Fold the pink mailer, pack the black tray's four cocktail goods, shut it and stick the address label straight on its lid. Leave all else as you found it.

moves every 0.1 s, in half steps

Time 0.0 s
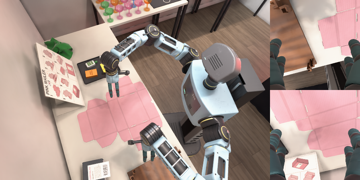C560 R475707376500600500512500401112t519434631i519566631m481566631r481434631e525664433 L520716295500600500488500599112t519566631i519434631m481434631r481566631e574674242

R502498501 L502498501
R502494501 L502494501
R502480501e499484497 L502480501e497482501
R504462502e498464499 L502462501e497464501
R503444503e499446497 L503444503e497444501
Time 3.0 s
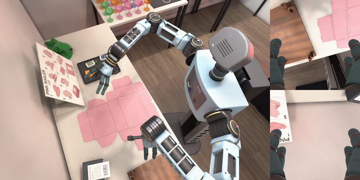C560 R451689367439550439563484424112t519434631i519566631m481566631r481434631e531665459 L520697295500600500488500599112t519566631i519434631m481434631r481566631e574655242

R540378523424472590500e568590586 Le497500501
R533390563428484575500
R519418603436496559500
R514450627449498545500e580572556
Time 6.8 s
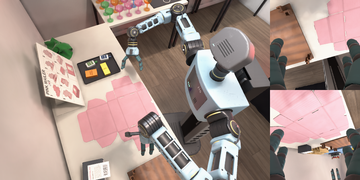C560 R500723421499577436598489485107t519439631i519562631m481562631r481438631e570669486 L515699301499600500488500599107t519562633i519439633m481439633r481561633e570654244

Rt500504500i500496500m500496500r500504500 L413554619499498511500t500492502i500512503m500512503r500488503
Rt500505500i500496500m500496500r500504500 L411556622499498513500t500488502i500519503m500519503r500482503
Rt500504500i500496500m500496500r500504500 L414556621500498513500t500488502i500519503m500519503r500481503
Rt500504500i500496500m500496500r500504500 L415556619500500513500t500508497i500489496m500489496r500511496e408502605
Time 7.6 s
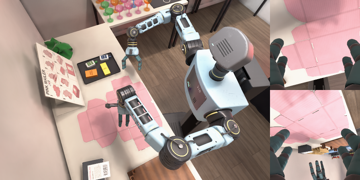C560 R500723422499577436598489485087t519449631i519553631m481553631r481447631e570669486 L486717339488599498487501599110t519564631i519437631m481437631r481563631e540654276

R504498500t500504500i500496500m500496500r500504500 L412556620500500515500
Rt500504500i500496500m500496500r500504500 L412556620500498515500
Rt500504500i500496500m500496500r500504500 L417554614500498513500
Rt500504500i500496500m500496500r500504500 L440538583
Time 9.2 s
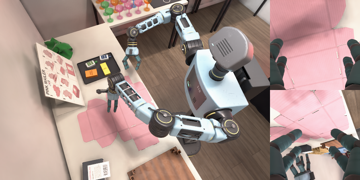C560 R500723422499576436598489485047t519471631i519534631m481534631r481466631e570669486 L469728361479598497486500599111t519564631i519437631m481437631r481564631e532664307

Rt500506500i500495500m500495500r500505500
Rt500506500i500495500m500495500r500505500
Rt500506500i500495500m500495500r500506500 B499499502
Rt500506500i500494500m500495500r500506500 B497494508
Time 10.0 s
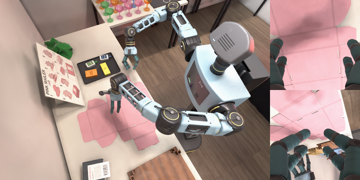C560 R498723423505577436599488495020t519486631i519522631m481522631r481478631e564669492 L474728360479598495477500597111t519564631i519437631m481437631r481564631e540664310

Rt500506500i500494500m500494500r500506500 B480452556
Rt500506500i500494500m500494500r500506500 B478446563
Rt500506500i500494500m500494500r500506500 B476442569
Rt500506500i500494500m500494500r500506500 B475439572
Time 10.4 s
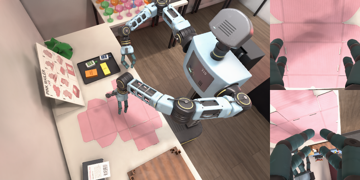C560 R495723424516577438599488511008t519492631i519516631m481516631r481484631e547668505 L481728359481598492462500592111t519564631i519437631m481437631r481564631e556664321

Ri500494500m500494500r500506500 B475437574
Ri500494500m500494500r500506500 B475436574
Ri500494500m500494500r500506500 B474437573
Ri500494500m500494500r500506500 B475440571
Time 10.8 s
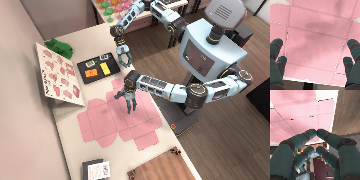C560 R491723427530577443593488534000t519495632i519510632m481509632r481492632e525668516 L493728359483598487441500581111t519564631i519437631m481437631r481564631e572665338

Rt500502498i500496498m500496498r500504498 B477444567
R504498500t500506497i500490495m500491496r500509496 B479448560
Rt500504498i500494497m500496498r500504498 B481455553
Rm500496498r500504498 B484462545
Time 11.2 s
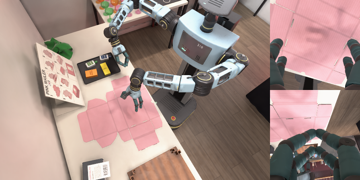C560 R487723428539577449586488549000t519496631i519508631m481507631r481494631e505668521 L500728361486598484428500569111t519564631i519437631m481437631r481564631e583665355

Rr500504498 B487471535
B490479524
R505498498 B494489514
Rt500503498
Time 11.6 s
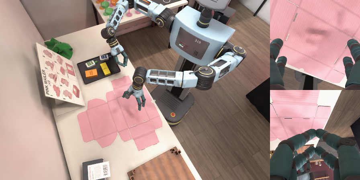C560 R486723428542577452583488554000t519496631i519508631m481507631r481494631e496668522 L503728362487598484424500565111t519564631i519437631m481437631r481564631e587664362

Ri500495497
hold
Rt500502499i500496498
hold
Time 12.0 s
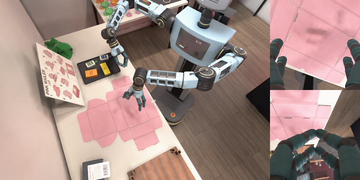C560 R486723427542577452583488554000t519496630i519508631m481507631r481494631e496668522 L504728362487598484424500565111t519564631i519437631m481437631r481564631e587664363

hold
Rr500503498
hold
Rm500497498
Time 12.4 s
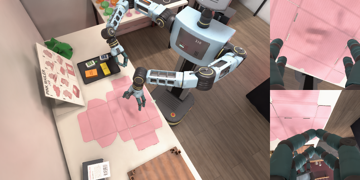C560 R486723427542577452583488554000t519495631i519508631m481506630r481493630e496668522 L504728362487598484424500565111t519564631i519437631m481437631r481564631e587664363

hold
hold
R506520516 L502536501
R507542527 L502576501
R509560539i500496498 L502608501
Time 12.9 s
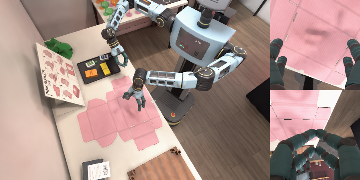C560 R486726429542576451583488554000t519495631i519508631m481507630r481494630e496668523 L503732362487598484424500565111t519564631i519437631m481437631r481564631e586667363

R508566541497498501500 L502620501
R501564531488488501500 L500622500
R495558515477478503500t500501499 L502618501
R489542495467470505500 L502598501
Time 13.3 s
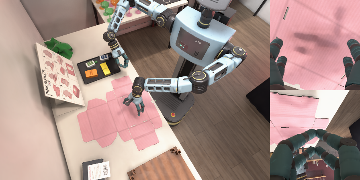C560 R486735433544575450581490557000t519495630i519508631m481507630r481494630e497668524 L503749362487598484424500565111t519564631i519437631m481437631r481564631e584677365

R487528481461466504500 L502574501
R485516471458464505500t500502499 L503552499
R484510468458464505500i500497499 L505536502499498502500
R484510467458464505500 L513520506
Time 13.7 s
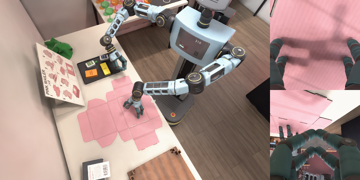C560 R484740430552565445569506572000t519495630i519508630m481507630r481494630e496686522 L503761362487598484424500565111t519564631i519437631m481437631r481564631e583683368

R485510465459464503500 L526512514
R483512464461464504500 L552512530500496500500
R484510462461464504500 L580510545501494498500
R484508462460464506500 L601508557501494498500r500496502
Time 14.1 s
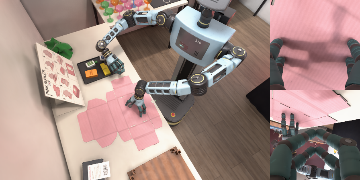C560 R480741424564552443552526582000t519495630i519508630m481507630r481494630e496702512 L508762365486598483422500563111t519564631i519437631m481433630r481569629e586680362

R486508463458464505500 L612508562501494498500m500504502r500494503
R485508465458464505500 L616508564500494500500m500505502r500492503
R485508465461466504500 L612508562501492498500m500506503r500491503
R490504474472476503500 L591508550r500490504
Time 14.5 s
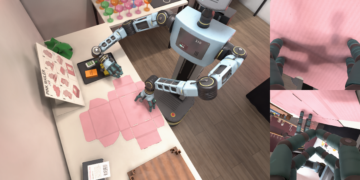C560 R478743420573542445536544582000t519495630i519508630m481507630r481494630e495710498 L522762374487597482421500561111t519564631i519437631m481433630r481569629e594674354

R497502483484486501500 L567508537m500507503r500490504e517484486
L541508521r500490504e507492494
Lm500508503r500489504e500498500
R502498501 L513508506500498500500m500509503r500488504
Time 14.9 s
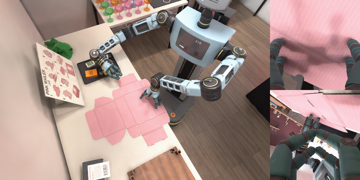C560 R477743417577537448529552580000t519495630i519508630m481507630r481494630e494711492 L532762379488598483419500559111t519564631i519437631m481433630r481568630e596672352

Ri500496499
Lm500509503r500487504
L506508501500500500500m500510503r500486504
Lr500486504
Lm500511503r500486504
R503498499 Lr500486504
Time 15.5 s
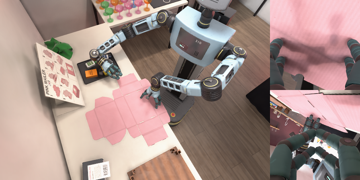C560 R477743417577537448529552580000t519495630i519508631m481507630r481494630e494711493 L533762380488598483419500559111t519564631i519437631m481434630r481566630e596671352

Lm500511504r500485504
Lm500512504
Lr500485504
hold
Lm500513504r500485504
hold
L504498500m500514504r500485504
L504478500
R503498497 L486470487503500497500
L457472469511502490500
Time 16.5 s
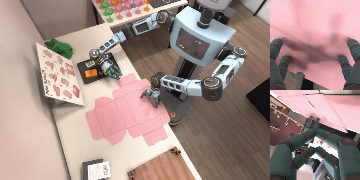C560 R477743417577537448529552580000t519495630i519508631m481507630r481494630e494711492 L533760380488598483419500559111t519564631i519437631m481443633r481556633e597670352

R505498498 L426484451518504484500m500494499r500506499
L407500440524506482500m500490497r500511497
L413512445523506484500r500512497
R503500499 L438522458518504489500m500494498
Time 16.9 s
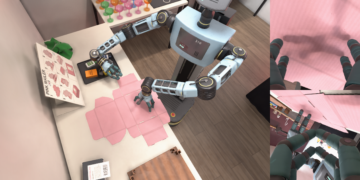C560 R477743416577537448529552580000t519495630i519508631m481507630r481494630e494711492 L520759371498600494421501561111t519564631i519437631m481439632r481560632e591677357

L464528477
L485530489
R507498499i500497498 L499524497
L510516502
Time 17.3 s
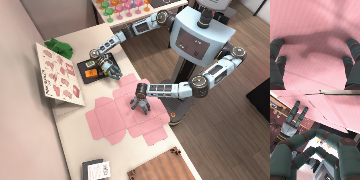C560 R477743416577537448529552580000t519495630i519508631m481507630r481494630e494711492 L515762368500600500421500562112t518564631i519436631m481436631r481564631e587682362

R503500497 L523514508
L535512516500498500500
L546512523r500499500
R505498498 L554512527501498498500
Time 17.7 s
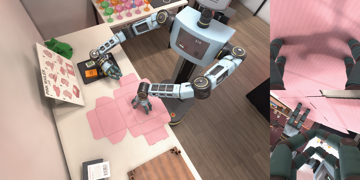C560 R477743416577537448529552580000t519495630i519508630m481507630r481494630e494711492 L518763370499600499421500561112t519565631i519436631m481435631r481566630e590681359

R505498498 L556512526501498498500t500498501
L557512528501496498500m500502500r500497501
L556510526t499497501r500496502
R503498497 L556510526i500500501m500503501r500495502
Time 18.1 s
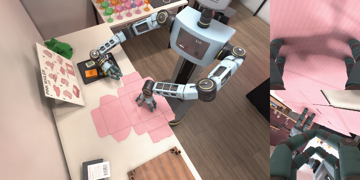C560 R478743416577537448529552580000t519495630i519508630m481507630r481494630e494711492 L525763373499600499420500560112t519566630i519435631m481434630r481567630e594678354

L553510524501498498500t499496501
L544510520501498498500i500501501r500494502
L533510515
Lt500497502m500504502
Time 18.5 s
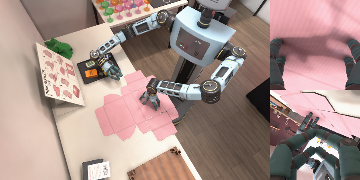C560 R478743415577537448529552580000t519495630i519508630m481507630r481494630e494711492 L532763377499600499419500559112t519565631i519435631m481434630r481566630e597677351

Li500502501r500494502
Lt500496502
Lt499496501m500505502r500493503
Li500503501
L510510502497498503500
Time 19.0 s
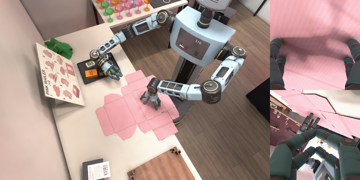C560 R478743415577537448529552580000t519495630i519508630m481507630r481494630e494711492 L532763377499600499419500559112t518564631i519435631m481435631r481565631e598676351

L515502507473498525500i500503500m500505502r500493502
R504500502 L521494512452498553500
L525490513446498570500m500506502r500492502
R504500502 L526490514454500576500t501501500i500499500
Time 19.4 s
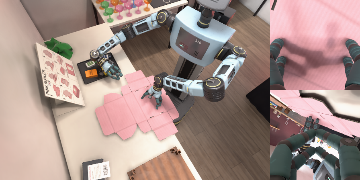C560 R478743416577537448529552580000t519495630i519508630m481507630r481494630e494711492 L534760378475594475420495559107t518561632i519438631m481436631r481563631e598670350

R503500499500502500500 L525494512465502576500t501503499r500494502
R503500499 L524498511470502574500
Ri500496499 L521500512474502567500i500499500
L517502512478502558500r500496502e478528514
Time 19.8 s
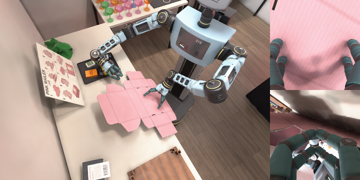C560 R478743416577537447530553580000t519495630i519508630m481507630r481494630e495711492 L537758379447575462425479562112t519564631i519436631m481437631r481562632e600672349

R502502501 L509504509485502542500m500503501e470510522
Lr500497501
Lr500498500
Lr500499500
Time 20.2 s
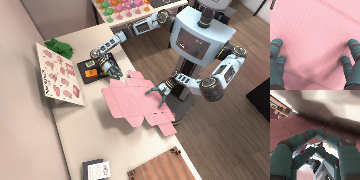C560 R478744416577537447530552580000t519495630i519508631m481507630r481494630e495711492 L538758380435563457430471565112t519564631i519436631m481435630r481560633e597672352

Lr500501500
Lm500506502
Lr500502499
Lr500502499
R500500500 L498504499m500506503r500503499
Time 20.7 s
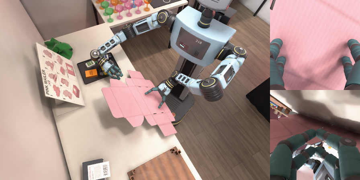C560 R478744416577537447530552580000t519495630i519508631m481507630r481494630e495711493 L538758380435562457430471565112t519564631i519436631m481435630r481561632e596672352

Lr500503499
Lm500507503r500503499
R501500498 Lr500503499
Lr500503499
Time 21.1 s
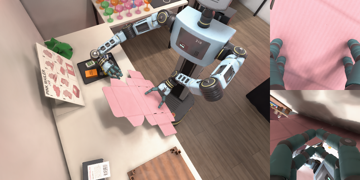C560 R478744416577537447530552580000t519495630i519508631m481507630r481494630e495711492 L538758380435563457430471565112t519564631i519436631m481435631r481563631e596672352

hold
Lm500508502
R504504491
R512512475
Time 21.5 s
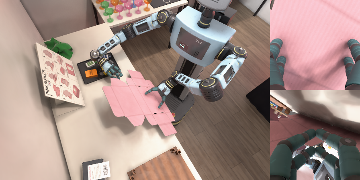C560 R478744416577537447530552580000t519495630i519508631m481507630r481494630e495711492 L538758380435562457430471565112t519564631i519436631m481435631r481565631e596672352

R523516454496500494500
R535516433491500485500
R545512415484500477500 Lm500509503
R551510402481500474500i500497498
